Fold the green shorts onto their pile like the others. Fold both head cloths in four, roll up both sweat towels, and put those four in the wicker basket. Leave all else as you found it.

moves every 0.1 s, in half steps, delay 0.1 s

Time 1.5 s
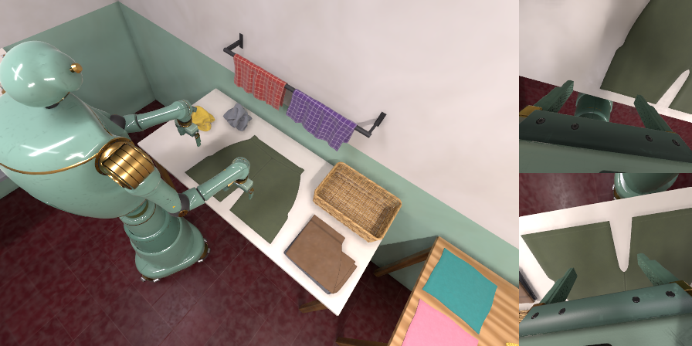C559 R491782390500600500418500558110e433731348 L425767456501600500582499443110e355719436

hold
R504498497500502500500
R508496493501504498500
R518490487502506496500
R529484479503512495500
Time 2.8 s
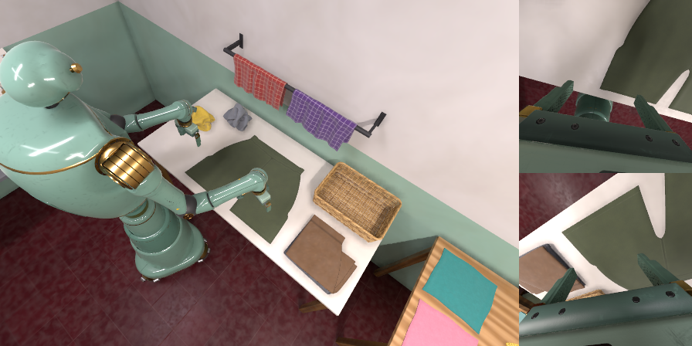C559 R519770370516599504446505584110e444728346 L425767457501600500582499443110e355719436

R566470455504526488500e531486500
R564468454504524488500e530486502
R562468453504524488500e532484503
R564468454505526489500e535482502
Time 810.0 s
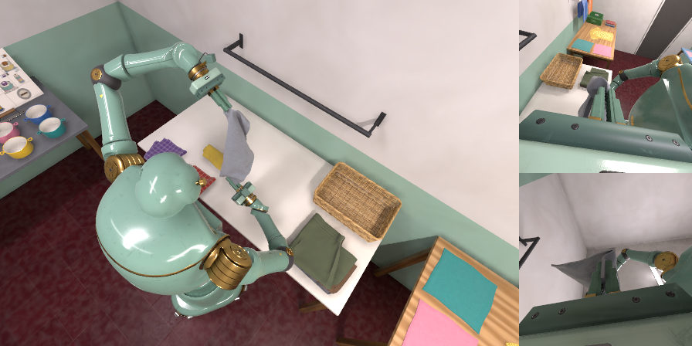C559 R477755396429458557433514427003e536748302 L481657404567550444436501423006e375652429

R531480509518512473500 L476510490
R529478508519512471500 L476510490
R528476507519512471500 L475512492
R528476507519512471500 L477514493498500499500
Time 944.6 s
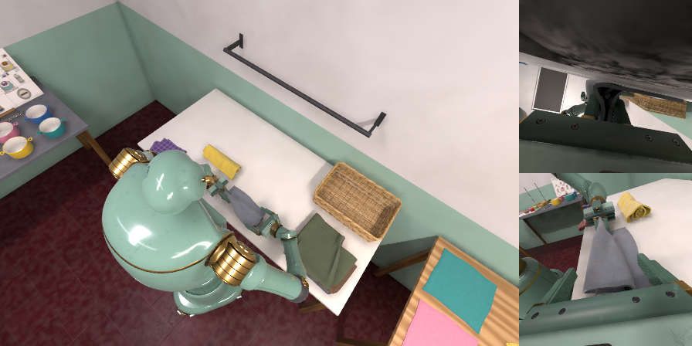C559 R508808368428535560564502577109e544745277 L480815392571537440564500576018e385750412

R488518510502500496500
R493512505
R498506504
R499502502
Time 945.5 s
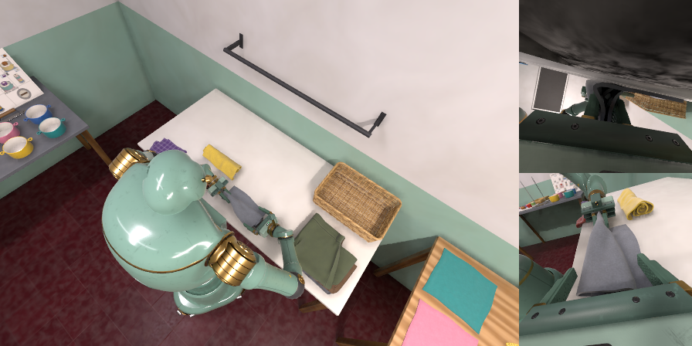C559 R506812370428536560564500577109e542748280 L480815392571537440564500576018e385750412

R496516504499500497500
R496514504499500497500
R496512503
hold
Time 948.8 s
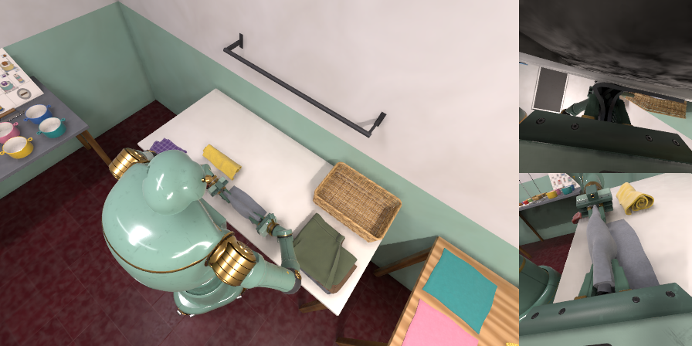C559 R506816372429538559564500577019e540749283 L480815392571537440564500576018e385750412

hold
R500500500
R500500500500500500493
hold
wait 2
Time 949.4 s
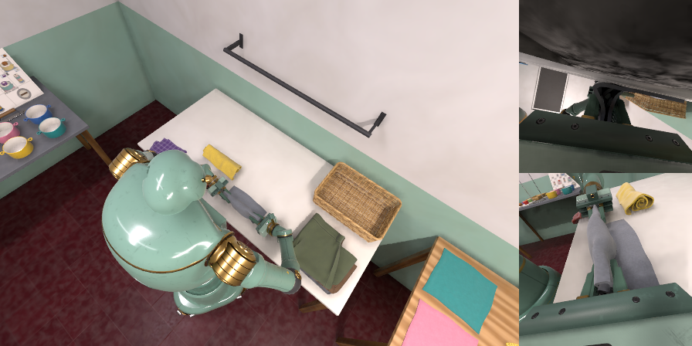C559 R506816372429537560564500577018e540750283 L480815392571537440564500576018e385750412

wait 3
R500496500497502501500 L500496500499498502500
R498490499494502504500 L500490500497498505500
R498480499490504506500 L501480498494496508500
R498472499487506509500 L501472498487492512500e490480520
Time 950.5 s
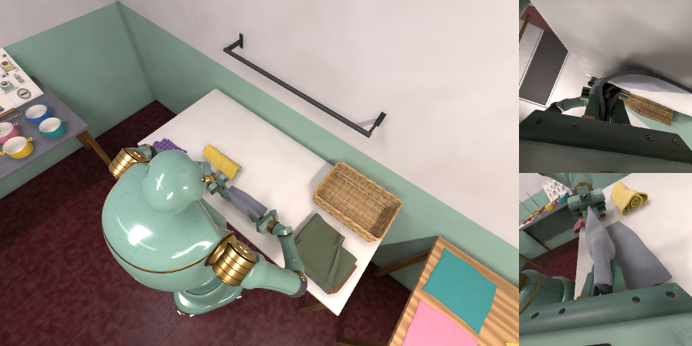C559 R506809371430539559570523568018e545745280 L480808392570539441554523581017e382745417

R500492496477514520500 L500492496477486520500
R500492496477512520500 L500494496477488520500
R499494497477512520500 L499494497477488520500
R499496497477514520500 L499494497477486520500
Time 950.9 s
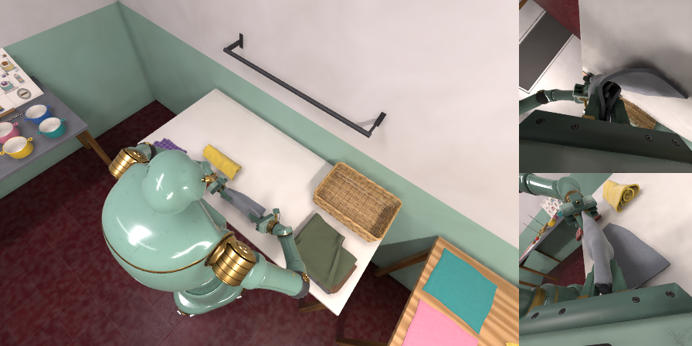C559 R505808371430540559571545555017e547743279 L480807391570540441542545579017e382743418

R500496496477514520500 L499496497478486520500
R500496496475512519500 L499498497478486520500
R500496496475512519500 L499498497477486520500
R500498496478514518500 L497498496477486520500
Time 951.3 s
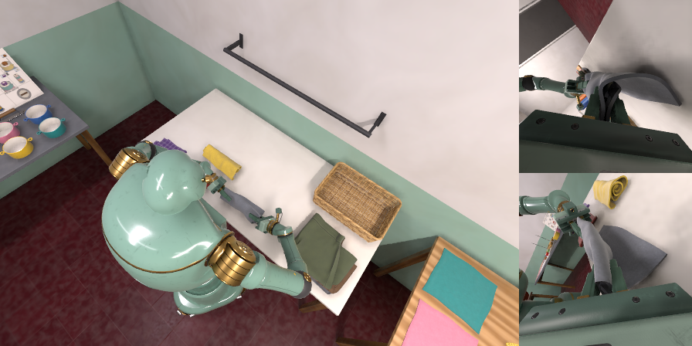C559 R505807370430540559568563538017e548742279 L481806391570540441525563573017e382742420

R500498496478514518500 L498498495478488520500
R500498496477514520500 L500498496478488520500
R500500496477514520500e510490503 L499498497477486520500
R500500496477512520500 L497500496477486520500
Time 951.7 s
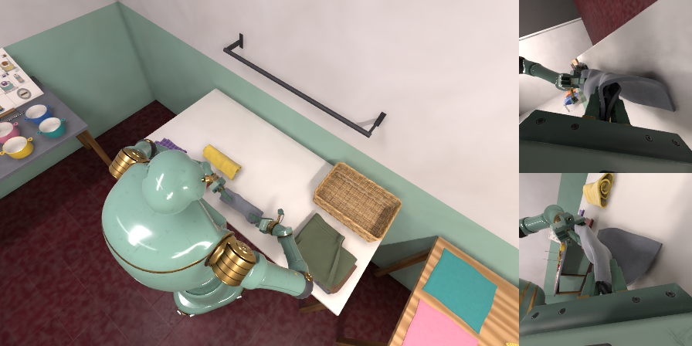C559 R505807369430540559561576521017e549741279 L480806390570541441510576564017e383741421

R501500494478512518500 L497500496477486520500
R501500494477514520500 L497500496477486520500
R499500493477514520500 L497502496479486519500
R501502494478514518500 L497502496479486519500
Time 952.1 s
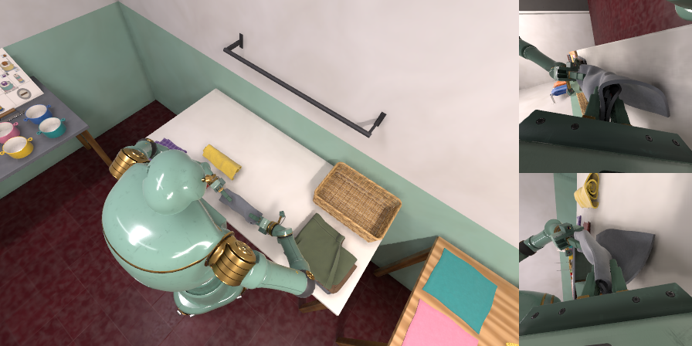C559 R505807368430540558549587499017e550739280 L480806388570541441490587548017e383741421

R501502494478514518500 L496502496477486520500
R501502494477514520500 L497502496477486520500
R501502494477514520500 L497502496478486520500
R502502492477514520500 L497504496478486520500
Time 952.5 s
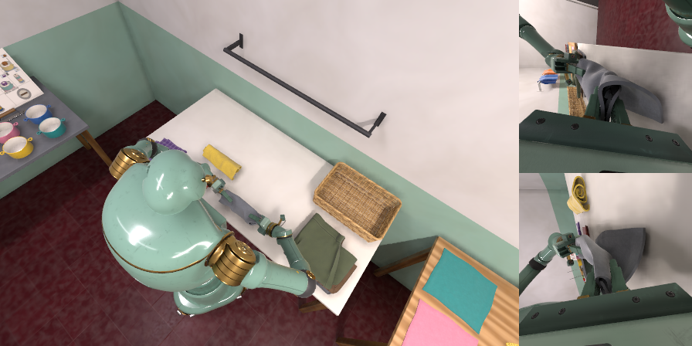C559 R505807367430540559535591479017e551739280 L480806387570541441473591531017e384740422

R502502492477514520500 L496504498477486520500
R502504492478514518500 L495504497477486520500
R504504493476514517500 L495504497478484520500
R504504493476514517500 L496506496478484520500
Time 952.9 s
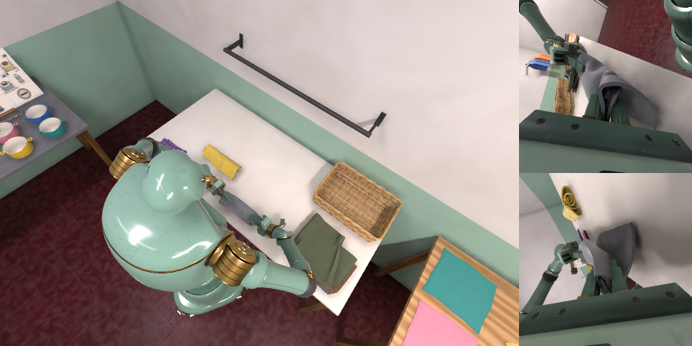C559 R504808366430540558519590460017e552738280 L480807386570540441458590511017e384740422

R502506492478514518500 L495508497478486520500
R502508492479514519500 L496508498479488519500
R503506495481512515500 L496506500483488516500
R503504495485510512500 L496504500486490515500
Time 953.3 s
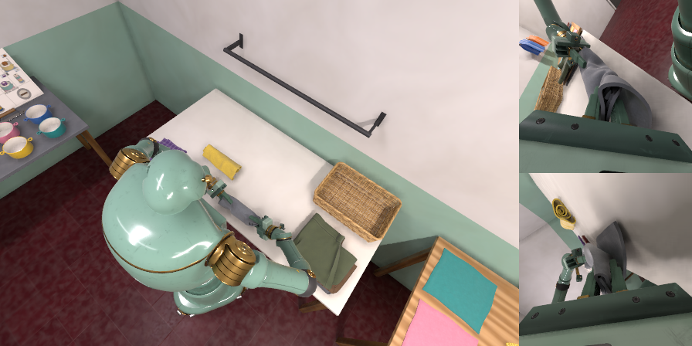C559 R504810365430540559502584445017e552738280 L480809385570540441446584493017e385740422

R503502495489506508500 L495504502490492511500
R503502495494504504500 L495504502495496506500
hold
hold
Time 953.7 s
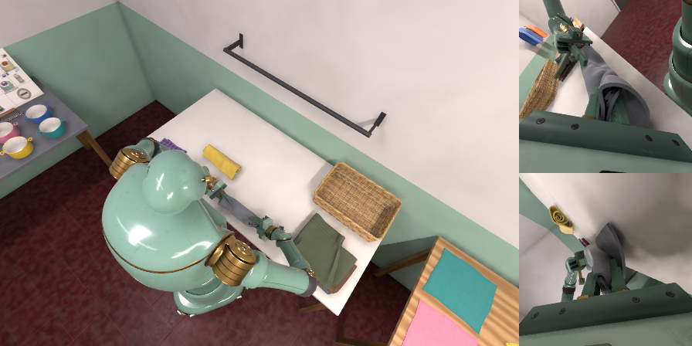C559 R504810364430540558498581441017e552738280 L480809384570540441443581487017e386740423

R504500497498502499500
hold
hold
R503500499497502501500 L496500504498496504500
R503500499494504504500 L496502504495494506500
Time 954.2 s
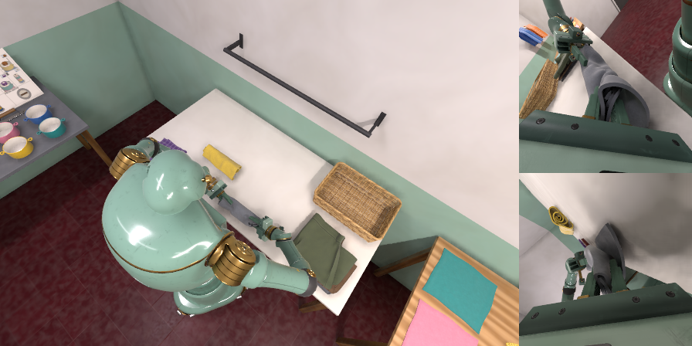C559 R504810364430541558497580441017e552738281 L480809384570540441442581487017e386740423

R502502501489506508500 L496502504491494509500
R501502503487510512500 L497502505487492512500
R499502502485510512500 L497504505486490515500
R499502502485510512500 L496504504486490515500
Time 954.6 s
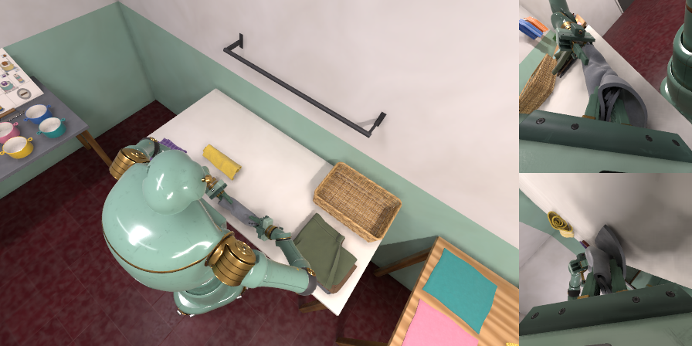C559 R504810365430540559490576436017e552738281 L480809385570540441439576479017e386740423

R500502504486510511500 L496502504487490513500
R500502504486510511500 L496502504487490513500
R499500502487508509500 L496502503488492510500
R500500500491504504510 L498502504494496508510
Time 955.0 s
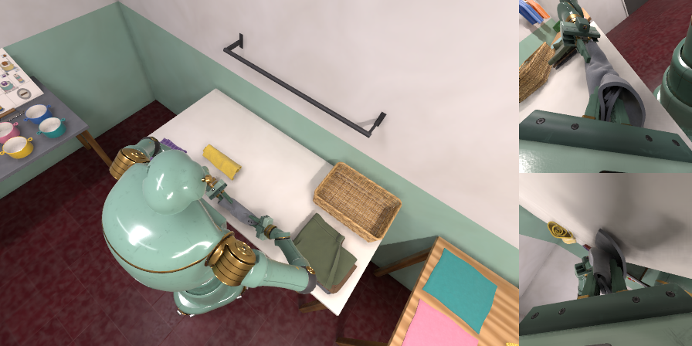C559 R503811366430540559477566428017e552738283 L479810385570540441433566465017e387740423

R502498501 L498500504
R504496502 L500498504499498502503
R503496504 L503496504
R504494504500500500512 L503494504500500500511
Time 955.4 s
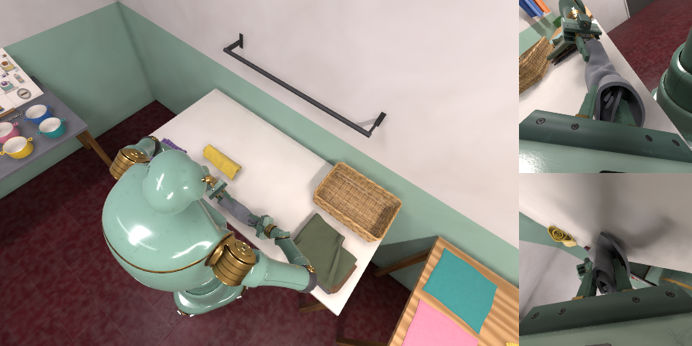C559 R503811366430541558476563427027e552737284 L480810386570541441432563463029e387739424

R504492504 L504492506
R504492504500500500506 L504492506500500500505
R503494504 L504492504
R501496503
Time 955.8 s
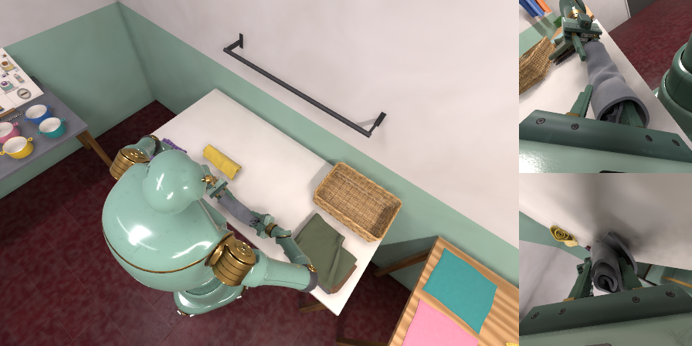C559 R504809368430541558476563426045e553737284 L480809387570541441432563463045e387738425

R503496499 L499496502
R504496497 L496498503
R505496494 L494496504
R508494493 L490494506
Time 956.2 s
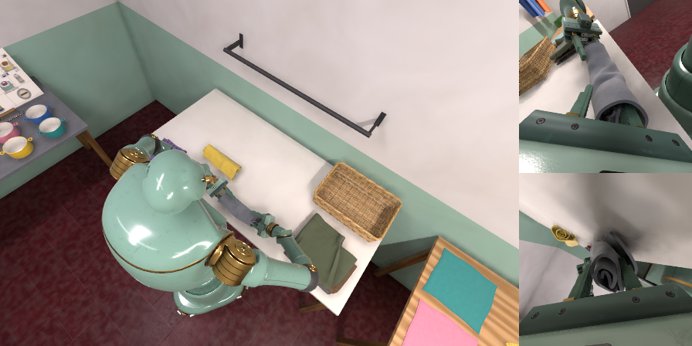C559 R505809367430541558476563426045e554736283 L480808388570541441432563463045e387737425

R512492490 L488492510
R515492488 L485492512
R516492486 L484492514
R516490486 L484490514
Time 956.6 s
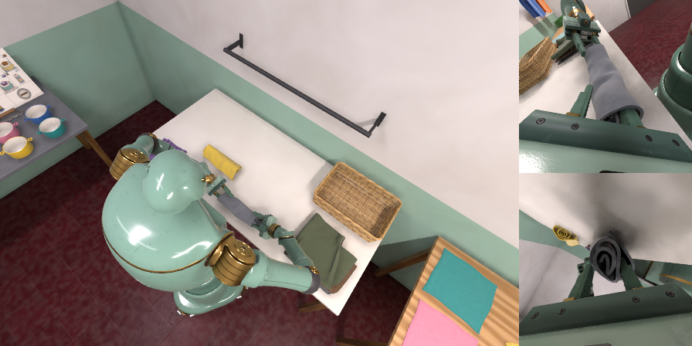C559 R507807365430541558476563426045e555734282 L478807390570541441432563463045e385736426

R516490486 L482490513
R516490486 L483490512
R516490486 L484490514
R516490486 L483490516
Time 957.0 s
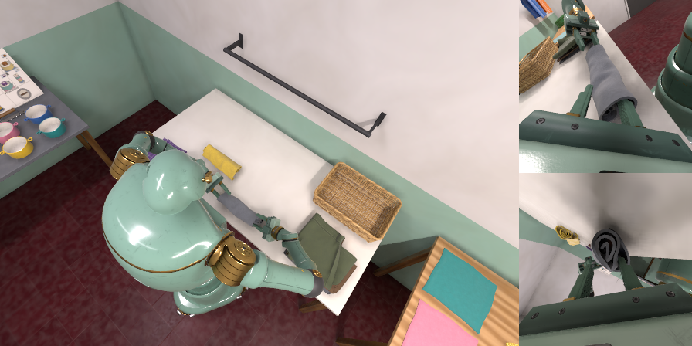C559 R512805362430541558476563427045e556731278 L474804393570541441432563463045e380733427

R516490486 L482488513
R517490484 L482488513500500500503
R517488484 L485488512
R515488488 L485488512
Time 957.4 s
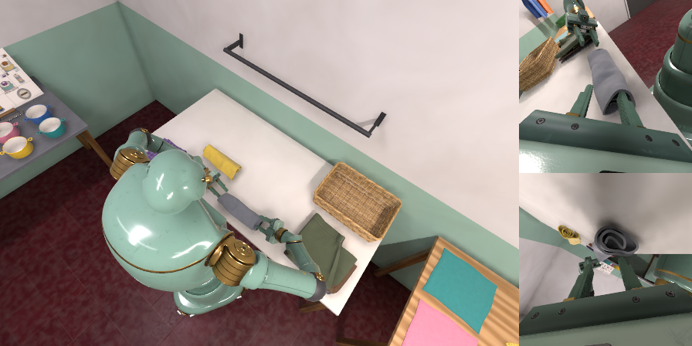C559 R515803359430541558476563426045e557729276 L470802396570541442432563463046e378730428

R513486488 L486488511501502498500
R510484489503500499503 L488486510
R509484491504498497500 L489484508504502497500
R508482493506496496500 L490482506504504496500
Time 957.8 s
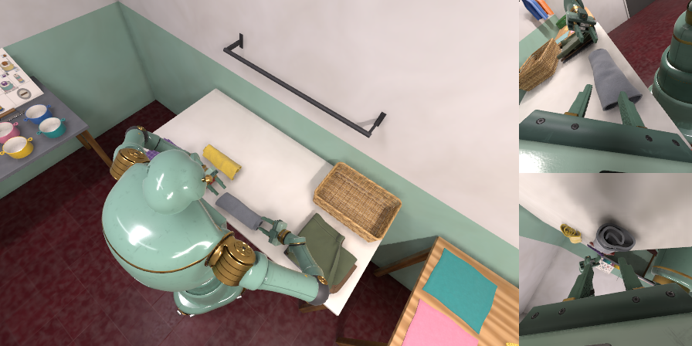C559 R518800356430541559476564427048e558726272 L467799399570541441432564464048e374727429

R507480495507496495500 L493478505505504494500
R507478495507496495500 L496478504505504494500
R504480496504496496500 L496482504504502496500e495482506
R502484496504498497500 L497484501504502497500e496484507
